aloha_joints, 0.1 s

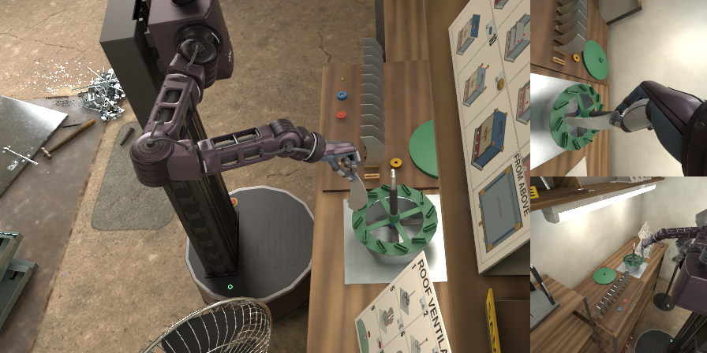R joints 71 108 -78 124 77 -35 -23, 393 -421 248, 34 -38 -86, 79 61 5, 0, tips 12 34 104, 14 44 105, 6 38 54, -8 35 49, -18 34 44. Torso joints 759. Base. Camera 379 -1284 1356, -13 62 -77, 98 -2 -18
[1.247, 1.885, -1.357, 2.158, 1.340, -0.610, -0.394, 0.00, 0.012, 0.034, 0.104, 0.014, 0.044, 0.105, 0.006, 0.038, 0.054, -0.008, 0.035, 0.049, -0.018, 0.034, 0.044, 0.759, 0.000, 0.000, 0.000]

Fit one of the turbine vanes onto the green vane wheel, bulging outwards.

[1.242, 1.896, -1.373, 2.109, 1.199, -0.636, -0.218, 0.00, 0.015, 0.043, 0.101, 0.015, 0.036, 0.103, 0.006, 0.038, 0.054, -0.009, 0.035, 0.049, -0.018, 0.034, 0.044, 0.759, 0.000, 0.000, 0.000]
